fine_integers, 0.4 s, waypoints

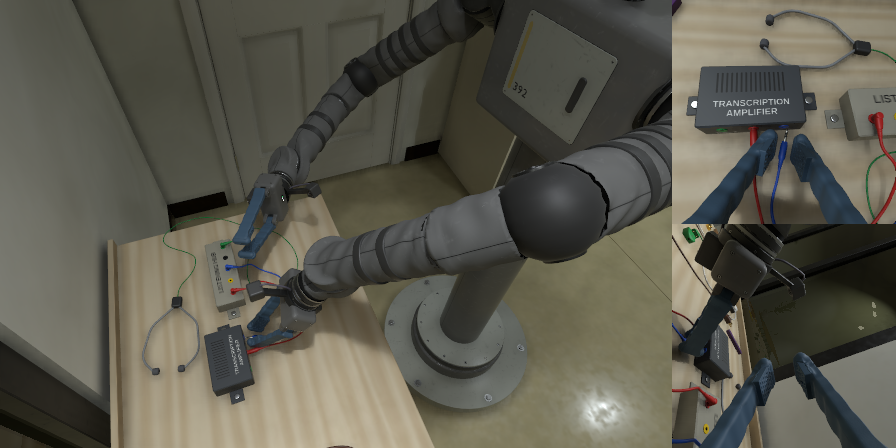R 662 -81 139, 65 75 11, 4 -18 98, 22. L 699 36 19, 57 -19 -80, -33 -94 -1, 16. Camera 723 413 784, -28 -56 -78, -89 45 0
66179,-8104,13944,7816,16837,19939,2200,69946,3591,1920,28516,-4978,9527,1595

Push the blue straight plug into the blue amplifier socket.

66183,-8134,13956,7813,16834,19938,2200,69972,3501,1557,28182,-5808,9052,1595
